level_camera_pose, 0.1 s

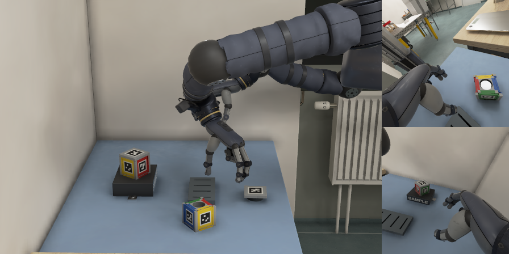R 49 568 1651, -25 87 -42, -97 -21 16, 63, tips 15 8 124, 23 86 125, 6 86 125, -10 40 66, -21 39 60. L 76 618 1367, -9 98 -17, -86 2 51, 74, tips 15 -2 124, 23 -92 125, 6 -91 125, -10 -40 66, -21 -39 60. Camera 718, 0 34 94, 100 1 0
R512642663475587458403479516063t500500500i500500500m500500500r500500500l500500500 L519654592491598483414502551074t500500500i500500500m500500500r500500500l500500500

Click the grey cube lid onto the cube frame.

L530658600499600491405502530075
